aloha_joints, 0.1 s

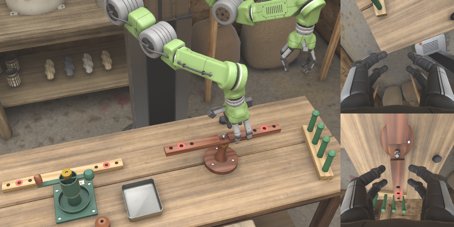R joints -30 18 42 42 149 120 -9, 537 111 946, 0 19 -98, -100 0 0, 50, tips 19 -33 147, 18 33 147, -18 33 147, -18 -33 147. L joints 43 -37 74 81 116 157 138, 330 411 986, 6 -1 -100, -39 -92 -1, 44, tips 18 30 147, 18 -30 146, -18 -30 146, -18 30 146. Torso joints 785. Base. Camera 1383 -349 2003, -67 18 -72, 26 97 0
[0.749, -0.637, 1.289, 1.415, 2.019, 2.739, 2.405, 0.35, 0.018, 0.030, 0.147, 0.018, -0.030, 0.146, -0.018, -0.030, 0.146, -0.018, 0.030, 0.146, -0.518, 0.320, 0.740, 0.734, 2.600, 2.088, -0.163, 0.39, 0.019, -0.033, 0.147, 0.018, 0.033, 0.147, -0.018, 0.033, 0.147, -0.018, -0.033, 0.147, 0.785, 0.000, 0.000, 0.000]

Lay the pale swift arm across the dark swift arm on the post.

[0.748, -0.638, 1.290, 1.416, 2.019, 2.739, 2.406, 0.35, 0.018, 0.030, 0.147, 0.018, -0.030, 0.146, -0.018, -0.030, 0.146, -0.018, 0.030, 0.146, -0.488, 0.296, 0.812, 0.756, 2.538, 2.172, -0.160, 0.40, 0.019, -0.033, 0.147, 0.018, 0.033, 0.146, -0.018, 0.033, 0.146, -0.018, -0.034, 0.147, 0.785, 0.000, 0.000, 0.000]
